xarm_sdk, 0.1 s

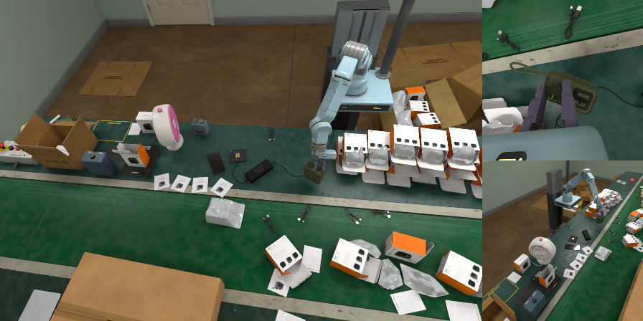R 685 -219 156, 53 0 -85, 0 -100 0, 23. Base. Camera 1469 -351 1312, -56 -16 -81, -13 99 -10
arm.set_servo_cartesian([685.1, -219.4, 155.7, 179.8, -31.9, 0.3])
arm.set_gripper_position(277)
base.move(0.0, 0.0, 0.0)

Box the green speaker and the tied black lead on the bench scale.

arm.set_servo_cartesian([674.9, -229.4, 195.6, 179.7, -31.9, 6.5])
arm.set_gripper_position(0)
base.move(0.1, -0.1, 0.0)
